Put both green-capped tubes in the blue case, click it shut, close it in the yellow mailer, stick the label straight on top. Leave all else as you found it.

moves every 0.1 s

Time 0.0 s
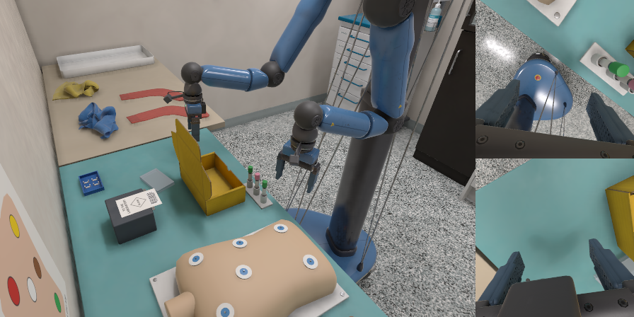C536 R459655507495600492526494404094e534610543 L544656435494600499417496556094e618617468

hold
R499495498499500502500
R497489494499500505500
R494478488498501509500
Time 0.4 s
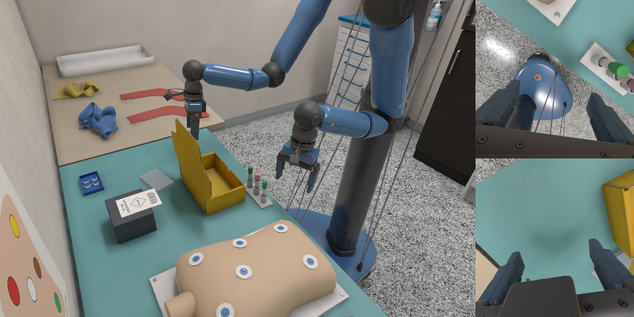C536 R458652505490599491526494404094e535610543 L544656435495600499417496556094e618617468

R492467482497501514500
R491459479496501517500
R491455478496501517500
R491453478497501517500
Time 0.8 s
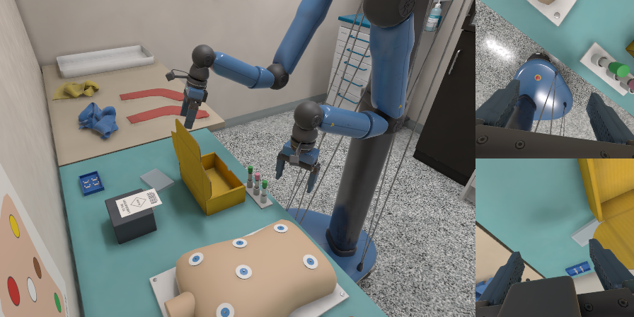C536 R454633495465593486526495404094e538611541 L544656435494600499417496556094e618617468

R491451478498501517500
R492450478498501517500
R493450478498501517500
R494451478498501517500
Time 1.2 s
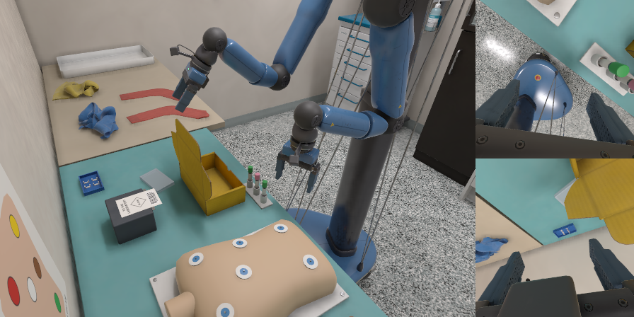C536 R451614487445582484525498403094e538609535 L544656435495600499417496556094e618618468

R494452479498501516500
R495459483498501513500
R496471488498501510500
R497484493499501506500
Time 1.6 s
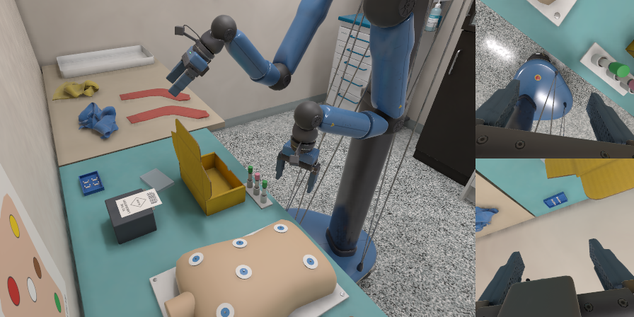C536 R449595479428568483524500403094e538607529 L544656435494600499417496556094e618617468

R499495497
R500499499
hold
R500500501500500500460
R503504503500501500460 L496497502500501501500
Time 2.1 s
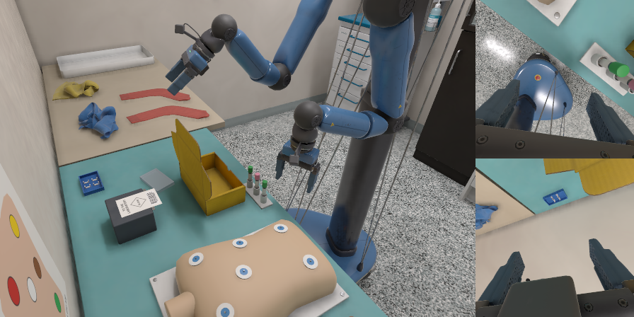C536 R449594478428567483523500403094e538606528 L544656435494600499417496556094e618617468

R507509508500504500460 L490493506499502504500
R513517515500509501460 L481486511498503507500
R519524523500513502460 L471480515498505511500
R523529528500515502471 L464476514500506513500
